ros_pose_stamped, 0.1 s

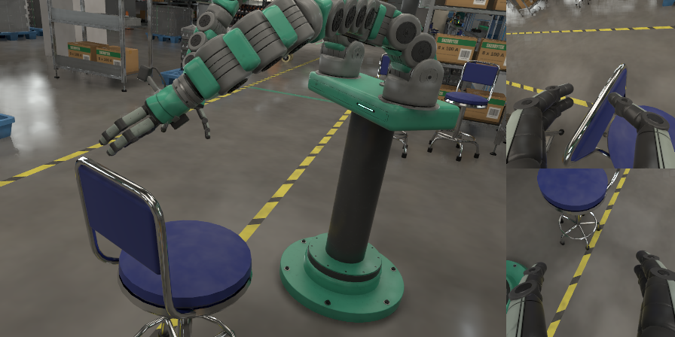R 695 -69 685, 25 53 -81, 96 -27 12, 126, tips 0 -75 146, 12 74 147, -12 74 147. L 930 482 852, 74 -18 -64, -43 -87 -26, 50, tips 0 34 145, 12 -33 146, -12 -33 146. Camera 957 1222 1122, -34 -85 -39, -94 34 9
right_pose: {position: {x: 0.6949, y: -0.0686, z: 0.6854}, orientation: {x: -0.748, y: -0.587, z: -0.276, w: 0.140}}
right_gripper: {position: 0.1261}
right_thumb: {thumb_x: 0.0000, thumb_y: -0.0749, thumb_z: 0.1456}
right_index: {index_x: 0.0115, index_y: 0.0736, index_z: 0.1467}
right_middle: {middle_x: -0.0115, middle_y: 0.0736, middle_z: 0.1467}
left_pose: {position: {x: 0.9302, y: 0.4819, z: 0.8524}, orientation: {x: -0.869, y: 0.258, z: -0.422, w: 0.021}}
left_gripper: {position: 0.0500}
left_thumb: {thumb_x: 0.0000, thumb_y: 0.0343, thumb_z: 0.1453}
left_index: {index_x: 0.0115, index_y: -0.0326, index_z: 0.1464}
left_middle: {middle_x: -0.0115, middle_y: -0.0330, middle_z: 0.1462}

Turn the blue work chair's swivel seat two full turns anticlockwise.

right_pose: {position: {x: 0.6949, y: -0.0695, z: 0.6854}, orientation: {x: -0.748, y: -0.587, z: -0.276, w: 0.140}}
left_pose: {position: {x: 0.9362, y: 0.4800, z: 0.8464}, orientation: {x: -0.829, y: 0.385, z: -0.405, w: 0.028}}
left_gripper: {position: 0.0513}
left_thumb: {thumb_x: 0.0000, thumb_y: 0.0347, thumb_z: 0.1454}
left_index: {index_x: 0.0115, index_y: -0.0335, index_z: 0.1463}
left_middle: {middle_x: -0.0115, middle_y: -0.0338, middle_z: 0.1462}
